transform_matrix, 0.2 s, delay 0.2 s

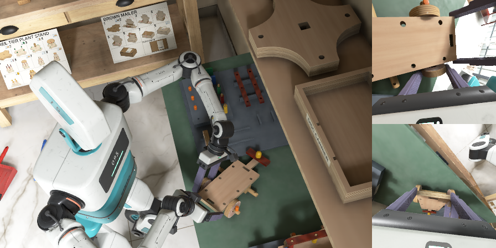R 425 31 86, 22 47 -86, -91 42 0, 110. L 378 122 46, -24 -50 -83, -35 -75 55, 74. Base. Camera 735 -601 1587, -27 52 -81, 95 30 -12
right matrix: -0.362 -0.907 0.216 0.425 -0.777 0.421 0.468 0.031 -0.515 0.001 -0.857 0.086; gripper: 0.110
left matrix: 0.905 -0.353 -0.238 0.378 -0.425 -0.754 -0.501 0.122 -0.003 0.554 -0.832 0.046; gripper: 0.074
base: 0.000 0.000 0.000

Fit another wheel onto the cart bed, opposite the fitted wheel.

right matrix: -0.361 -0.907 0.217 0.425 -0.776 0.421 0.469 0.031 -0.517 0.001 -0.856 0.086; gripper: 0.100
left matrix: 0.905 -0.352 -0.237 0.386 -0.424 -0.754 -0.501 0.118 -0.002 0.554 -0.832 0.046; gripper: 0.063
